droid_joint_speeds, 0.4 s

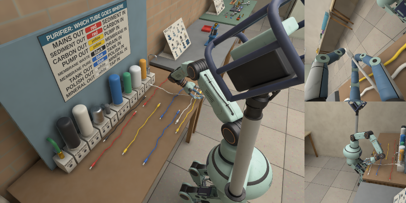R joints 34 52 75 -33 94 -31, 250 -380 854, -87 -14 -47, 46 7 -88, 18, tips 0 -37 150, 6 3 145, -6 3 145. Torso joints 204. Base. Camera 30 704 1766, 37 -63 -68, -86 -51 0

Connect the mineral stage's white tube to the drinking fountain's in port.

[0.00, 0.00, 0.00, 0.00, 0.00, 0.00, 1.00, 0.000, 0.065, -0.013, 0.000, 0.000, 0.000, 0.000, 0.000, 0.000, 0.000, 0.000, 0.000, 0.000]
